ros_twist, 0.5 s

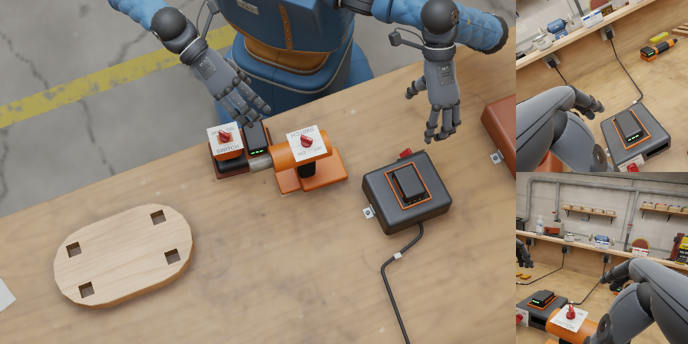R 598 164 290, -12 61 -79, 68 63 38, 96, tips 17 -10 123, 29 103 125, 6 103 124, -18 102 121. L 478 494 230, 18 -17 -97, -70 -71 -1, 93, tips 17 8 123, 29 -102 125, 6 -102 125, -18 -102 121. Camera 1310 563 1733, -35 -20 -91, -40 92 -5

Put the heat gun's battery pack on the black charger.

finished: true
